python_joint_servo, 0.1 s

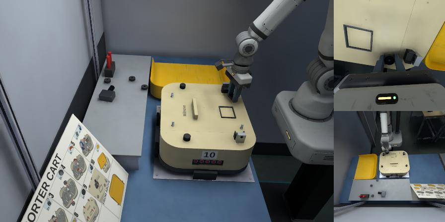R joints 2 8 141 0 31 161, 378 -11 156, 0 0 -100, 30 -95 0, 29. Torso joints 577. Base. Camera 664 857 769, -3 -78 -63, -100 -1 6
arm.servo_j([0.034, 0.136, 2.455, 0.001, 0.548, 2.803])
arm.gripper.move(0.029)
torso.move(0.577)
base.move(0.000, 0.000, 0.000)

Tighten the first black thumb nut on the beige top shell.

arm.servo_j([0.036, 0.134, 2.450, 0.003, 0.555, 2.268])
arm.gripper.move(0.044)
